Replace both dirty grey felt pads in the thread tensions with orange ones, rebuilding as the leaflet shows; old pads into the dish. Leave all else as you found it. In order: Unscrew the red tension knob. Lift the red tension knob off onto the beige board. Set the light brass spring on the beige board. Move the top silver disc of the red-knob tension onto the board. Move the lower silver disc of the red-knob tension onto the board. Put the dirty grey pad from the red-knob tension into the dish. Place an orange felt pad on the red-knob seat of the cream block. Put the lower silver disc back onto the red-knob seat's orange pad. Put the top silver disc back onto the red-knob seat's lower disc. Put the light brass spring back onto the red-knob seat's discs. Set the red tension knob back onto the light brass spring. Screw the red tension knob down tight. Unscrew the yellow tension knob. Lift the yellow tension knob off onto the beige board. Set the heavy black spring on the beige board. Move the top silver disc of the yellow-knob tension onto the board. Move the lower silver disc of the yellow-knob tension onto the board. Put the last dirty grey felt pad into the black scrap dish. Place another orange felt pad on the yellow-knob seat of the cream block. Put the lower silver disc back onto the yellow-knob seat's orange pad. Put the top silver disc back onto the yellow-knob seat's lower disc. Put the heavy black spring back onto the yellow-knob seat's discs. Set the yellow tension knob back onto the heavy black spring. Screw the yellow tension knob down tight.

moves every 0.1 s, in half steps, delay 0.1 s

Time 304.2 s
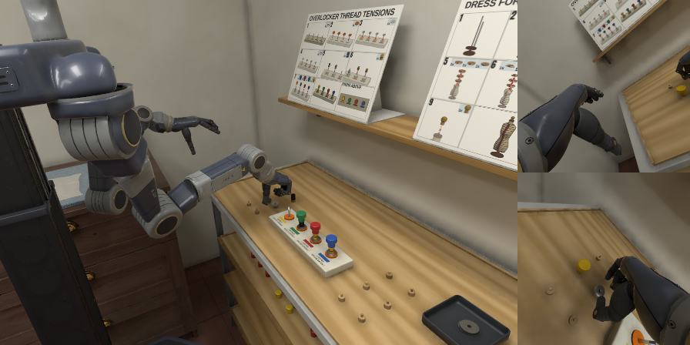C524 R500637506496600507567497574023t516521606i516573608m507544574r490540566l479539559e428599431 L440596553545587521422550463096t515512623i521394624m504394625r487393622l472396602e376608476

hold
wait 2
R500506497t500501500i500498499
R500512497t501506499i501494498m500500498r500500499l500500499
R498516499t500502500i500498499m499500500r499500500l501500500
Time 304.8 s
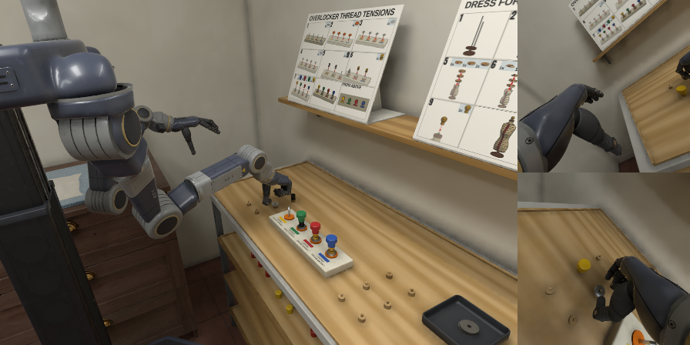C524 R500638506496600507567497574022t516521606i517572608m507544574r490540566l479539559e428599431 L440596553545587521422550463096t515512623i521394624m504394625r487393622l472396602e376608476

R498518499t501506498i501494498m500500498r500500498l500500499
R501512498t500499500i500499500m500500501r500500501l500500501
R500506497t501504499i501495499m500500499r500500499l500500499
Rt500498501i499503501m500500502r500500501l500500501
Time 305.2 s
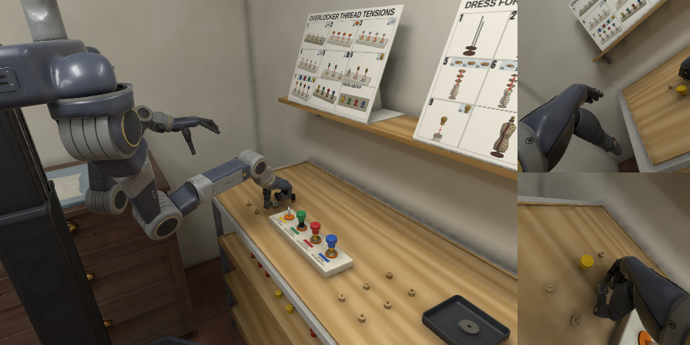C524 R500642506496600507567497574015t517525605i517567606m506544573r490540565l478539559e428599430 L440596553545587521422550463096t515512623i521394624m504394625r487393622l472396602e376608476

Ri499503501
R498498499
hold
Rt500504500i500496500
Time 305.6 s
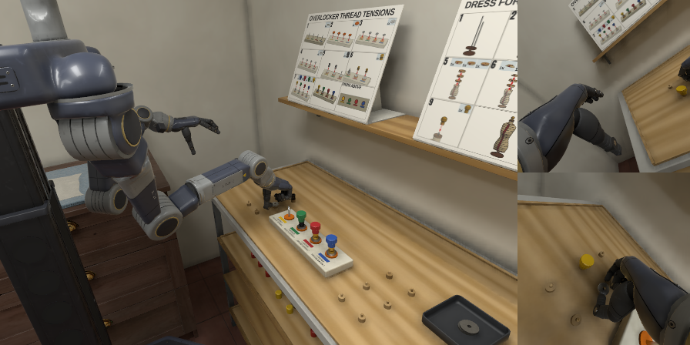C524 R500642506496600507567497574017t517524606i517569607m506544575r490540566l478539560e428599430 L440596553545587521422550463096t515512623i521394624m504394625r487393622l472396602e376608476

hold
Ri501495500
Rt501503500i501495500
hold
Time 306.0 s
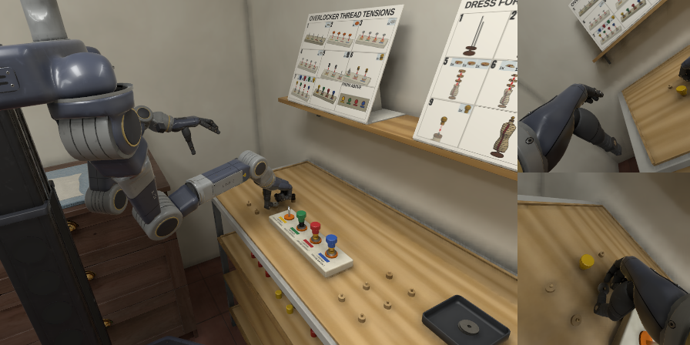C524 R500642506496600507567497574011t517528606i518565607m506544575r490540566l478539560e428599430 L440596553545587521422550463096t515512623i521394624m504394625r487393622l472396602e376608476

Rt500498500i499500500
Rt499501499i500497498m500500499r500500499l501500499
Rt500505498i501494497m500500497r500500497l501500497
Rt501509497i502491496
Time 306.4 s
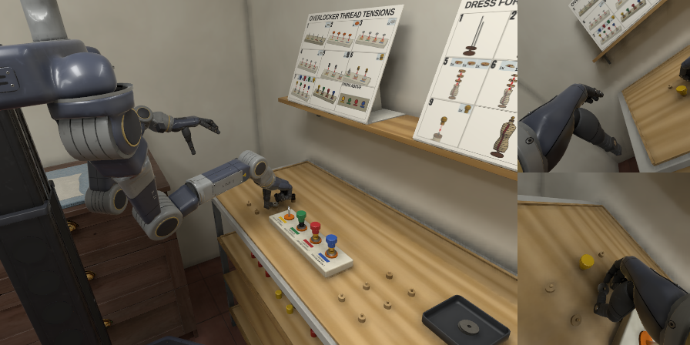C524 R500642506496600507567497574011t517528606i518563607m506544573r490540565l479539558e428599430 L440596553545587521422550463096t515512623i521394624m504394625r487393622l472396602e376608476

Rm500500497r500500497
Rt501509496i502490496m500500497r500500497l500500498
Ri501490496m500500497l501500498
Rt500509496m500500497r500500497l501501498
